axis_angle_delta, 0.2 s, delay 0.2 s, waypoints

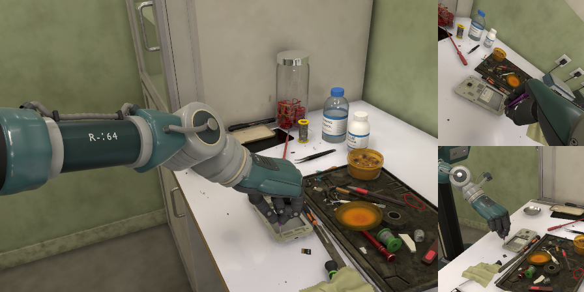R 611 -344 57, 13 4 -99, 99 -7 13, 0, tips 15 40 124, 25 56 126, 6 51 124, -10 41 61, -21 40 55. Camera 398 -757 447, 26 83 -49, 94 -33 -8

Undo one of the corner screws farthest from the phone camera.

position: 0.0 -0.3 -0.4; rotation: 0.01 0.01 1.00 20.7; thumb: 0.0 0.2 -0.1; index: -0.1 -0.3 -0.1; middle: 0.0 0.0 0.0; ring: 0.0 0.0 0.0; little: 0.1 0.0 0.0
